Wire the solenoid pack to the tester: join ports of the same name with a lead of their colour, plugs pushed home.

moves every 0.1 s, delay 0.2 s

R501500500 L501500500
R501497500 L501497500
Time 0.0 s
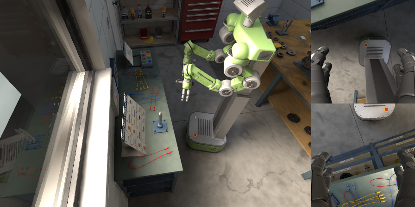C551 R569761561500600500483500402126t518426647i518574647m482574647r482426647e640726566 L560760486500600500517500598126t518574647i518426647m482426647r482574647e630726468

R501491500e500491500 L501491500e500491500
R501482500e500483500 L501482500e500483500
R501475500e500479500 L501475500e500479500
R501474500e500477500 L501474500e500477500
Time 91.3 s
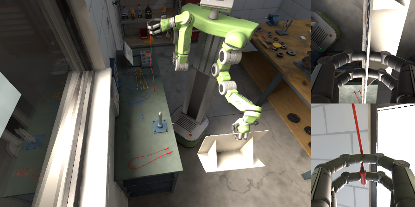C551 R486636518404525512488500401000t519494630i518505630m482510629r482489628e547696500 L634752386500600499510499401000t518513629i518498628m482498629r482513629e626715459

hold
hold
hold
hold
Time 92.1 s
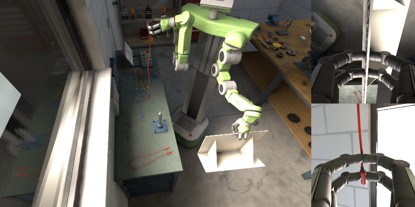C551 R486636518404525512488500401000t519494630i518505630m482510629r482489628e547696500 L634752386500600499510499401000t518513629i518498628m482498629r482513629e626715459

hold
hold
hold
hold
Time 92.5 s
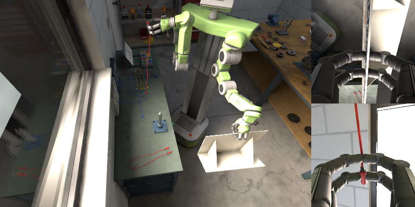C551 R486636518404525512488500401000t519494630i518505630m482510629r482489628e547696500 L634752386500600499510499401000t518513629i518498628m482498629r482513629e626715459

R499500498
R498500491500499500500
R497501482500498500500
R496501474500498500500
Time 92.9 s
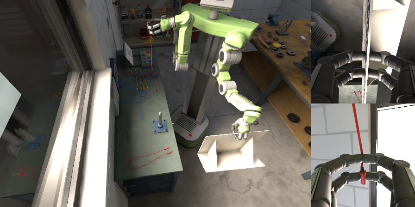C551 R486636517404525512488500401000t519494630i518505630m482510629r482489628e546696500 L634752386500600499510499401000t518513629i518498628m482498629r482513629e626715459

R495502464500498500500
R493502455500497500500
R492503444499496500500
R491503437499495500500
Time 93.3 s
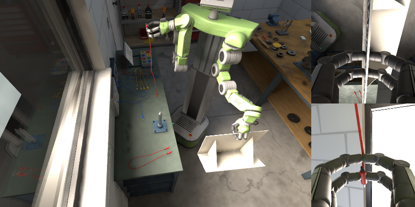C551 R484637503404525509491501400000t519494630i518505630m482510629r482489628e545698498 L634752386500600499510499401000t518513629i518498628m482498629r482513629e626715459

R491503432500495500500
R490503431500494500500
R490503430500494500500
R490503430499494500500
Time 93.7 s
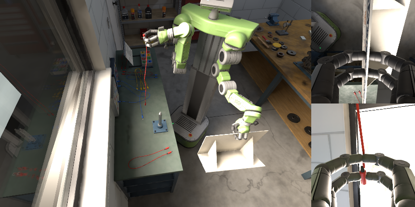C551 R481638476404526504496501400000t519494630i518505630m482510629r482489628e542696491 L634752386500600499510499401000t518513629i518498628m482498629r482513629e626715459

R490503429499494501500
R490503430499494501500
R490503430500494501500
R491502431500494500500
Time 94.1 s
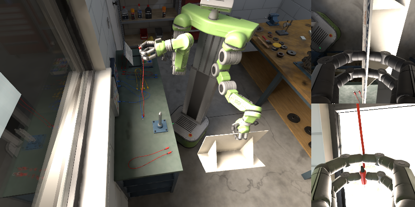C551 R477640446403526498502501400000t519494630i518505630m482510629r482489628e540690483 L634752386500600499510499401000t518513629i518498628m482498629r482513629e626715459

R492503435499494500500
R492504442499494499500
R493507452499494498500
R494508461500495496500
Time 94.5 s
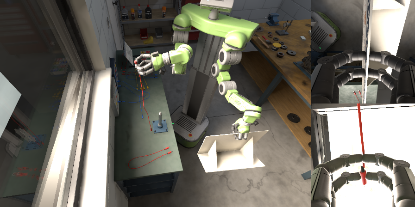C551 R473642418404527492508501400000t519494630i518505630m482510629r482489628e538680475 L634752386500600499510499401000t518513629i518498628m482498629r482513629e626715459

R496510471500496495500
R497511480500497494500
R498514489500498493500
R499515497501499492500
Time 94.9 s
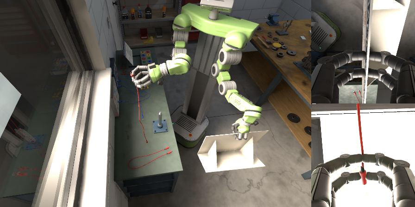C551 R471647402406533488513501401000t519494630i518505630m482510629r482489628e537671471 L634752386500600499510499401000t518513629i518498628m482498629r482513629e626715459

R499519503501499490500
R499520506501499489500
R497524510502499486500
R496527513502500484500
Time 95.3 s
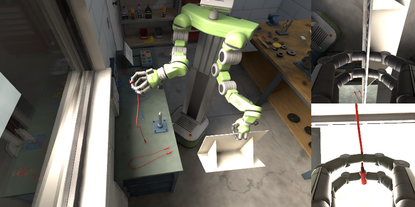C551 R470654400411544488514500401000t519494630i518505630m482510629r482489628e535670472 L634752386500600499510499401000t518513629i518498628m482498629r482513629e626715459

R495530517502500481500
R494533520503500479500
R492537526503500478500
R490541530503500478500
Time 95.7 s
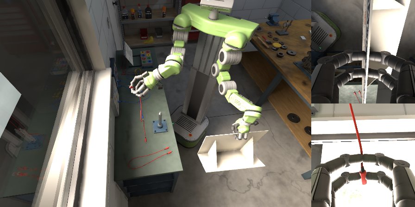C551 R469667404424564489514500401000t519494630i518505630m482510628r482489628e529671474 L634752386500600499510499401000t518513629i518498628m482498629r482513629e626715459

R489543535503500479500e476514519
R488544538503501480500e477515522
R488545541503501482500e480515528
R487546542503500484500
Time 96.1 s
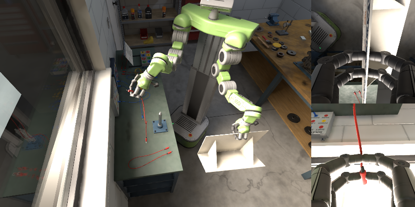C551 R465687418449586492515500401000t519494630i518505630m482510629r482489628e520678482 L634752386500600499510499401000t518513629i518498628m482498629r482513629e626715459

R487547544503500486500
R487550544502500489500
R488551542502500492500
R489554539502501493500
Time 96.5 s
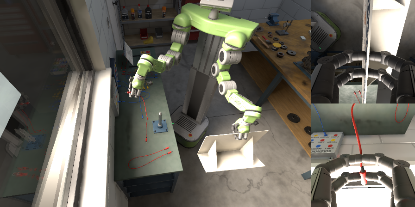C551 R461704433465594495515500401000t519494630i518505630m482510629r482489628e514689495 L634752386500600499510499401000t518513629i518498628m482498629r482513629e626715459

R490555536501501495500
R490557534501500496500
R491558532
R490559531501500498500
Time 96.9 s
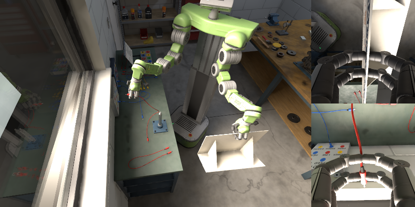C551 R457726448473596496514499401000t519494630i518505630m482510629r482489628e513707506 L634752386500600499510499401000t518513629i518498628m482498629r482513629e626715459

R489559529501501497500
R487558528501501497500
R485557527501500496500
R483557526501500495500
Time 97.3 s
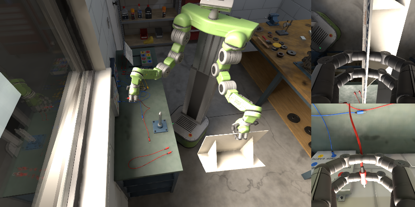C551 R453751460477597497514500401000t519494630i518505630m482510629r482489628e514724515 L634752386500600499510499401000t518513629i518498628m482498629r482513629e626715459

R481555525500500494500
R481554524500500493500
R481551522501500493500
R482546519501500494500
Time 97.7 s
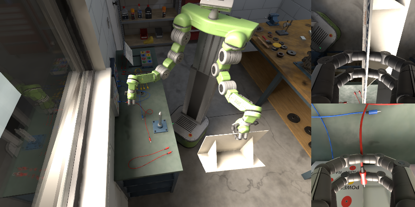C551 R446775470485599498514500401000t519494630i518505630m482510629r482489628e511732521 L634752386500600499510499401000t518513629i518498628m482498629r482513629e626715459

R484540515500500495500
R486534512500500497500
R489525509500500498500
R493519506
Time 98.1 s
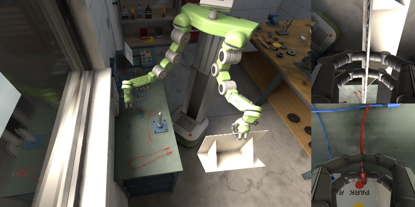C551 R439793477494600499514500401000t519494630i518505630m482510629r482489628e505733522 L633752386500600499510499401000t518513629i518498628m482498629r482513629e626715459

R495511504
R498506502
R499502501
hold
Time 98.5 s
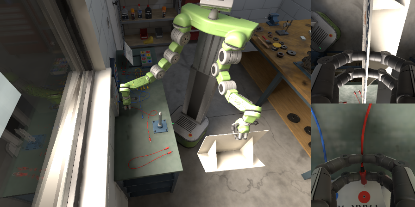C551 R436801479495600500514500401000t519494630i518505630m482510629r482489628e503732522 L633752386500600499510499401000t518513629i518498628m482498629r482513629e626715459

R500499500
hold
hold
R497499500500501500500e496504498
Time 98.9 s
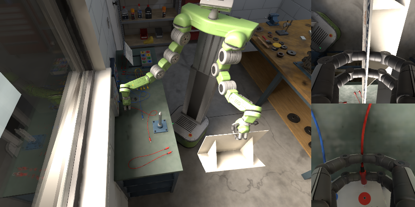C551 R436801479495600499514500401000t519494630i518505630m482510629r482489628e503732522 L634752386500600499510499401000t518513629i518498628m482498629r482513629e626715459

R493498499500502500500
R491498499499503500500
R490497499499503501500
R491500499500503501500
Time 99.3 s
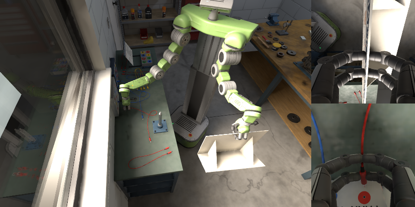C551 R434801478495600500512500401000t519494630i518505630m482510629r482489628e501732521 L634752386500600499510499401000t518513629i518498628m482498629r482513629e626715459

R491499499500503501500
R492498499
R493499500499501500500
R494500501
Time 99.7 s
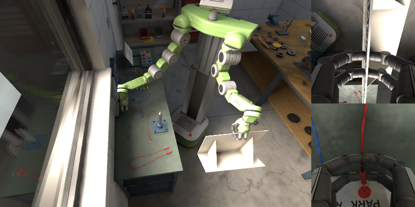C551 R430801477494600499508500400000t519494630i518505630m482510629r482489628e497730520 L633752386500600499510499401000t518513629i518498628m482498629r482513629e626715459

R494499501
R494498500
R494497500
R495497500
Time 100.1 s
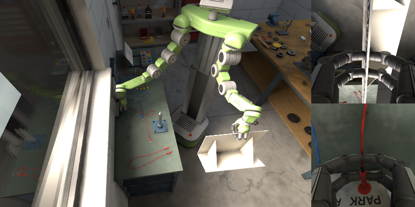C551 R427801477494600499507499400000t519494630i518505630m482510629r482489628e495727519 L633752386500600499510499401000t518513629i518498628m482498629r482513629e626715459

R494497500
R493497500
R492497500
R492497499
